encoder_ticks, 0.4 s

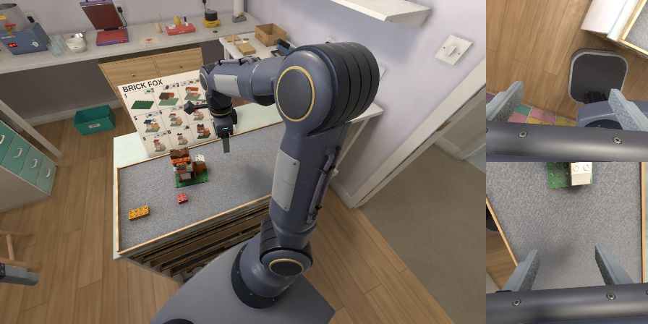R joints -41 15 -52 99 -9 68 -70, 416 -295 190, 0 0 -100, 89 -45 0, 70. L joints -1 -6 0 109 -20 79 5, 328 290 234, 0 0 -100, 0 -100 0, 110. Torso joints 533. Base. Head -40 52. Camera 29 -48 660, 47 -40 -79, -65 -76 0
1586,2220,1457,3176,1950,2820,1249,70,2038,1976,2046,3286,1815,2942,2105,110,533,0,0,2048,1588,2642

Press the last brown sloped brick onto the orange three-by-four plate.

done
